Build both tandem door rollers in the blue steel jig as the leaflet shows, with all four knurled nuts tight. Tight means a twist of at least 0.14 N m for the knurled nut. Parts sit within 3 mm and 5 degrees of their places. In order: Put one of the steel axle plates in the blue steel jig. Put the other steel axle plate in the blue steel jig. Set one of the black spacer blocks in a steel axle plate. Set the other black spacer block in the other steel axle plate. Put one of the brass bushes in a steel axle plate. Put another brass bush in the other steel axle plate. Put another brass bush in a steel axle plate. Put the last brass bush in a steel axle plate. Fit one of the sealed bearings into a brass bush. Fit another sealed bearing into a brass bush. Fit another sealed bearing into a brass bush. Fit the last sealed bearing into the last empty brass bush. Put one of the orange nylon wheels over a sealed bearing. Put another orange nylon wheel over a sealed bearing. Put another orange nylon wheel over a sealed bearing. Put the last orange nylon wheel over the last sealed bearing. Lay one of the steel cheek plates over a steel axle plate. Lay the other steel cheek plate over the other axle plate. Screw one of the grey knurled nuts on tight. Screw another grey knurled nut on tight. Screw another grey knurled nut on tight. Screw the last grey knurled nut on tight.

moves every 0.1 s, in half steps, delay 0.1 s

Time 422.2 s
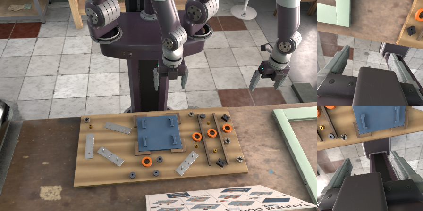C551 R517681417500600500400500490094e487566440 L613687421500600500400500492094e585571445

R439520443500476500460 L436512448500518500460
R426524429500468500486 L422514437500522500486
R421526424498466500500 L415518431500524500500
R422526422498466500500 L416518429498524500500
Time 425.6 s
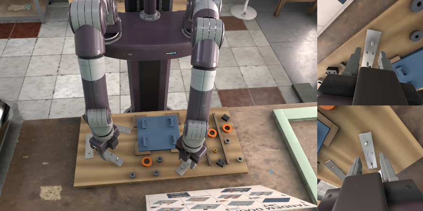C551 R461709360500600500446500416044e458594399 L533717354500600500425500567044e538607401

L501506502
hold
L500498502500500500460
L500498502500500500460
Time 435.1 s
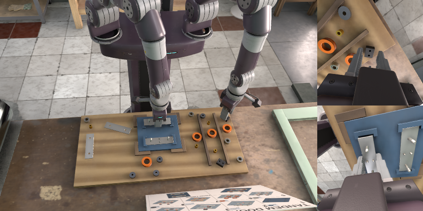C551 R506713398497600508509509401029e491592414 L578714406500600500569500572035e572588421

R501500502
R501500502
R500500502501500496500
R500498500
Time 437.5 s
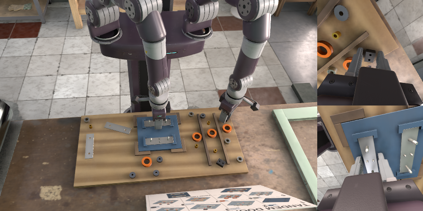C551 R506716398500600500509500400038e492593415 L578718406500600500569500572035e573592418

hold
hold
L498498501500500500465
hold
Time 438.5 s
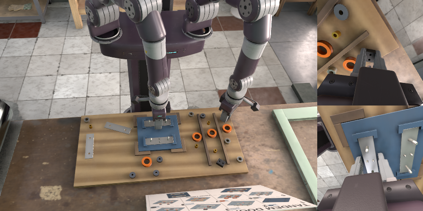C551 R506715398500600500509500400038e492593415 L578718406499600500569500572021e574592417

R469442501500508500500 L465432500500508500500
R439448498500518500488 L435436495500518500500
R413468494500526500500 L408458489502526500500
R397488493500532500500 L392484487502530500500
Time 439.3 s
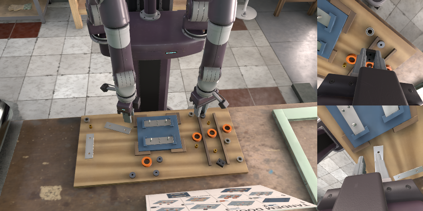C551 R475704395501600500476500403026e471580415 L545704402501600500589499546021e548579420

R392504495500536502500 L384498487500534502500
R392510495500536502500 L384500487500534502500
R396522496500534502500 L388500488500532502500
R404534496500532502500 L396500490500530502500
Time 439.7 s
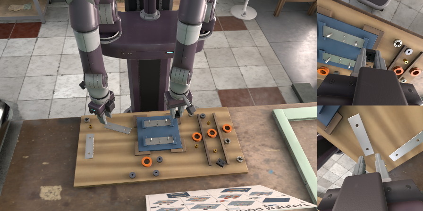C551 R452706394501600500451500413026e454580411 L521704399501600500597499523021e530581421

R425536497500528502500 L419510494499522504500
R449528498500520502500 L446522496499514504500
R475516500500510502500 L474534498
L492538500
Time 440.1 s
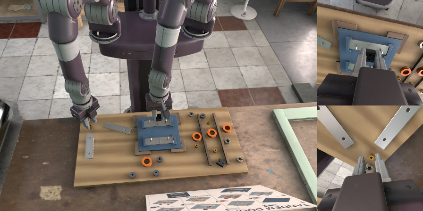C551 R438713393500600500437500423026e441587407 L505708398500600500600500509021e519585421

L500526502
L501508502
hold
R500498502
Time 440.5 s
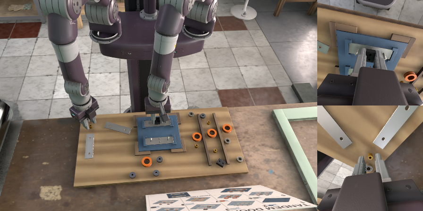C551 R437713393500600500436500423026e440588407 L505712398500600500600500509021e517590419

hold
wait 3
R503498503
L504498501
R504498501
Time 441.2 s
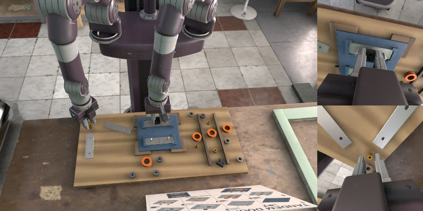C551 R437713393500600500436500423026e440588407 L505712398500600500600500509021e517590419

hold
hold
hold
L501500502
L503502505
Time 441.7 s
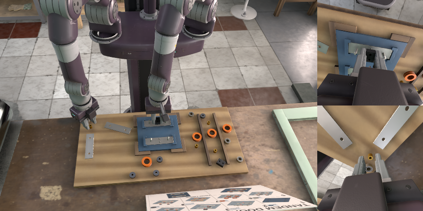C551 R438713393500600500436500423026e440588407 L505712398500600500600500509021e517590419

L503506505
L503508503
L501508502
L501508502
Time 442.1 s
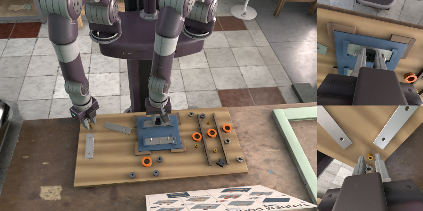C551 R438713393500600500436500423026e440588407 L505714398500600500600500509021e517591419

L501508502
hold
hold
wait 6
L502498500500500500510
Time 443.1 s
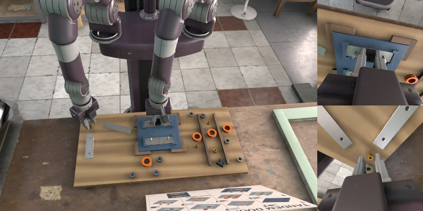C551 R438713393500600500436500423026e440588407 L505715398500600500600500509021e516592418

L502498500500500500509
hold
hold
L501486502
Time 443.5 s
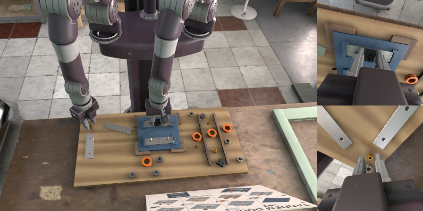C551 R438713393500600500436500423026e440588407 L505715398500600500600500509030e517592418

L501462502
L517450490500494500500
L544452469500482500500
L569468450500468500506
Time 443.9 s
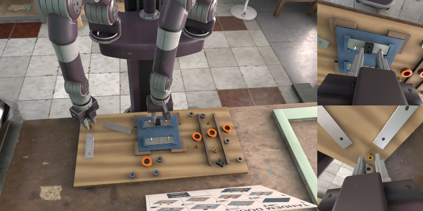C551 R438713393500600500436500423026e440588407 L508707396500600500599500512030e519587420

L584486439500460498500
L589496434500456498500
L589500434500454498500
L591500437499454498500
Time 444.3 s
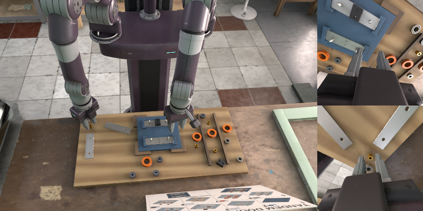C551 R438713393500600500436500423026e440588407 L525704382499600501591500541036e532585415

L591500437499456498500
L589502436498456500500
L589506434498454500500
L589516436499454498500
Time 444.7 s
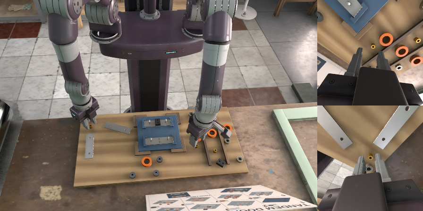C551 R438713393500600500436500423026e440588407 L544705368499600501573500569036e544590409

L584532439499454498500
L571540449499460498500
L552538463499470498500
L532526479499480498500
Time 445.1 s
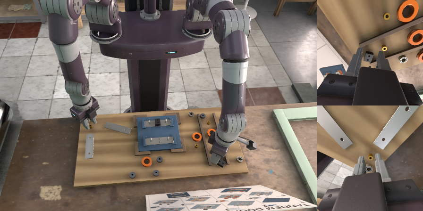C551 R438713393500600500436500423026e440588407 L560712356499600501548500588036e555602403

L514512493
hold
hold
hold
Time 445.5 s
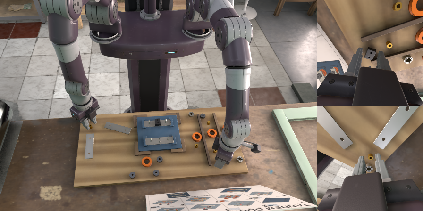C551 R438713393500600500436500423026e440588407 L563714354500600500543500590036e557607402

hold
L500498500
L498498500
hold
hold
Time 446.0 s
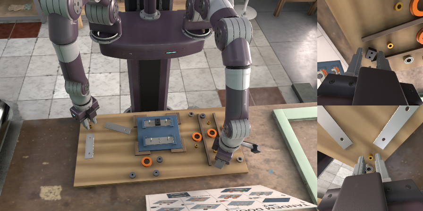C551 R438713393500600500436500423026e440588407 L563714353500600500543500590036e557607402

hold
L501500504500510500493
L500502508500522500500
L500504508500526500500
L499506506500522502500
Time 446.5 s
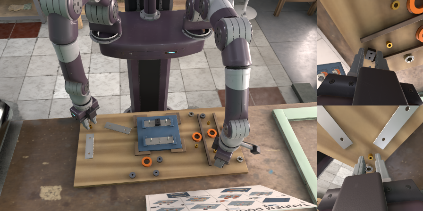C551 R438713393500600500436500423026e440588407 L563715354500600500550500587029e557607402

L499512506500512502500
L501516504
L501512502
hold
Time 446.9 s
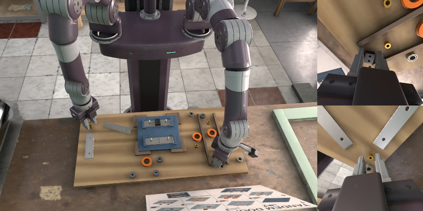C551 R438713393500600500436500423026e440588407 L563717355500600500558500581029e557608401

hold
L500498502498500500471
hold
L500498502
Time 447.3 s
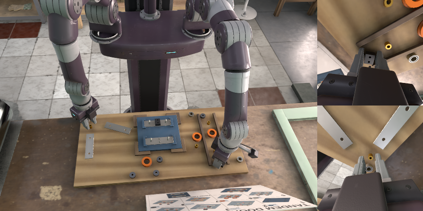C551 R438713393500600500436500423026e440588407 L563718355500600500558500581021e557609401

hold
L500498502
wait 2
L500472502
L495446503500502500500
L472434516502512500500
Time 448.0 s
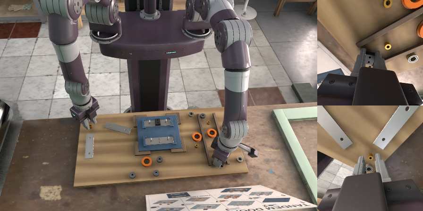C551 R438713393500600500436500423026e440588407 L563716355500600499558501581021e557607402

L442438528502524500500
L418458536502536500500
L402484543502544500500
L395498545502548500500
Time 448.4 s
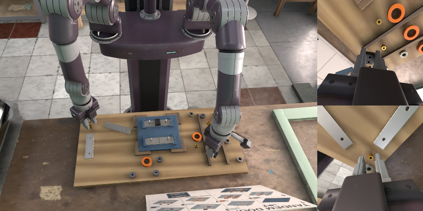C551 R438713393500600500436500423026e440588407 L552704360500600499571500571021e550595406

L397500546502548500500
L397498546500548502500
L397500546500548502500
L399500546502548500500
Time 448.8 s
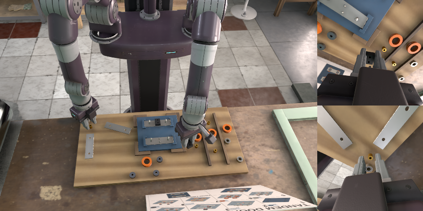C551 R438713393500600500436500423026e440588407 L529704369501600499591500542021e536590410

L406502544502544500500
L427512532501532502500
L452522522501518502500
L476534513500508502500
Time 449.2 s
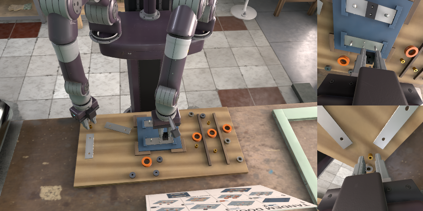C551 R438713393500600500436500423026e440588407 L510705377501600500599499512021e524590414

L492538506
L500524502
L501508502
hold
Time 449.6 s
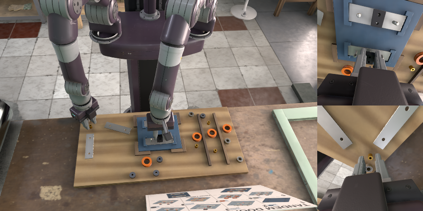C551 R438713393500600500436500423026e440588407 L507712379500600500600500509021e521595412

hold
hold
hold
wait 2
L501502502500502500500
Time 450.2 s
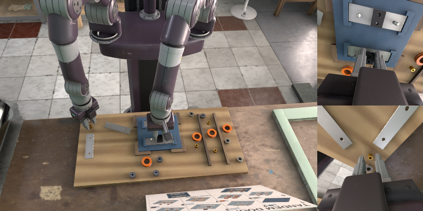C551 R438713393500600500436500423026e440588407 L507712379500600500600500509021e521595412

L501504502
L501506502
L501508502
L501510502
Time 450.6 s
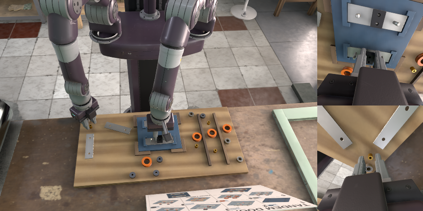C551 R438713393500600500436500423026e440588407 L507714379500600500600500508021e521596412

L501506502
hold
L501500502
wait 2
R501512502 L501500502502500500510
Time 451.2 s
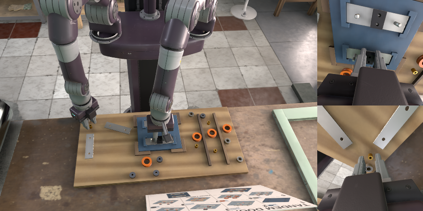C551 R438713393500600500436500423026e440588407 L507715379500600500600500508021e520597411

R501526502 L501500502500500500509
R500520500
L500498500
R501498502
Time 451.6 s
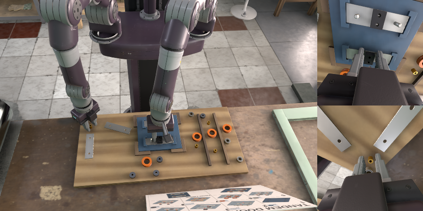C551 R438717393500600500436500423026e440591405 L507715379500600500600500508030e520598411

hold
hold
R502498500500500500474
hold
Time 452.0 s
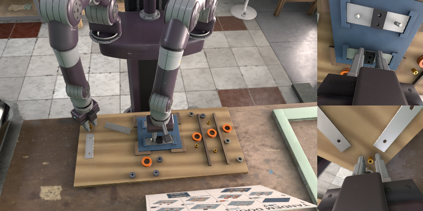C551 R438717393500600500436500423026e440591405 L507715379500600500600500508030e520598411

hold
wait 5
L503498503
hold
hold
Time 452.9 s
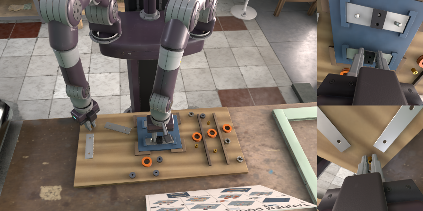C551 R438717393500600500436500423011e440591405 L507715379500600500600500508030e520598411

hold
R501476502 L501476502
R505452503 L506454501500498500500
R525436506500492500500 L532448495500484500500
R552434506502482500500 L562456488500468500496
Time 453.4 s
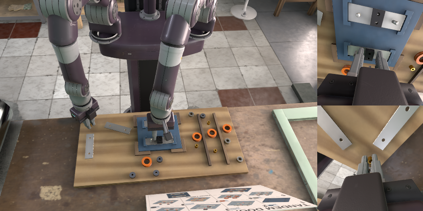C551 R438712393500600500436500423011e441587407 L507710379500600500600500509030e521594413

R579456506503472503500 L586474483502452500500
R597484506503464503500 L599492480500442500500
R605498508501460502500 L602500478500440500500
R604500510502460500500 L602500478500438500500
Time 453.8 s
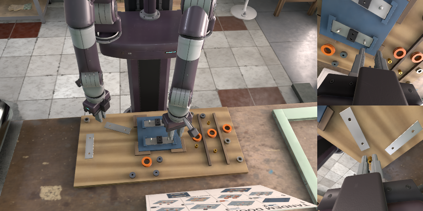C551 R453703394497600501453499412011e454579412 L524704375500600500592500540026e533589412

R604500512502460500500 L601504480500438498500
R604502512502460500500 L599512480500438498500
R603502509501460502500 L595526479499438498500
R601502509501460502500 L588538482499440498500
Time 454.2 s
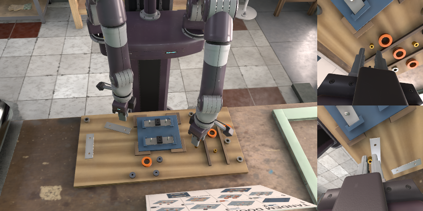C551 R475703395495600500481499402011e471580415 L545706370499600501564500577026e546591409

R593502507500464500500 L569538487500452498500
R576504507500472500500 L545530492500466498500
R550514507500484500500 L521516497499482498500
R526524504500494498500
